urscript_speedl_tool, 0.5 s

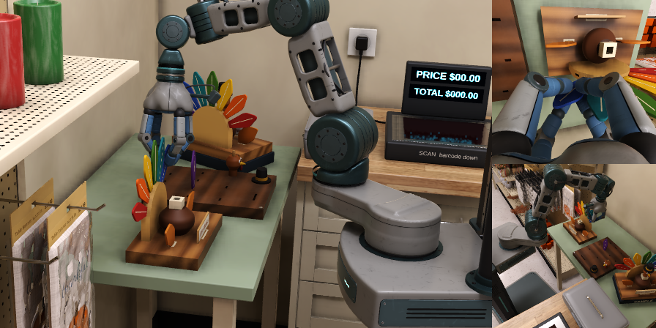R -147 566 1637, -3 97 -22, -82 -15 -55, 13, tips 0 -16 157, 16 0 157, 0 17 157, -17 0 157. Camera 721, 1 33 94, 100 -4 0

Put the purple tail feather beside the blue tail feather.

speedl(in_tool([-0.011, -0.008, -0.072, 0.05, -0.09, 0.01]), a=5)
rq_move(208)
set_thumb([0.000, -0.007, 0.002])
set_index([0.007, 0.000, 0.001])
set_middle([0.000, 0.004, 0.002])
set_ring([-0.004, 0.000, 0.002])
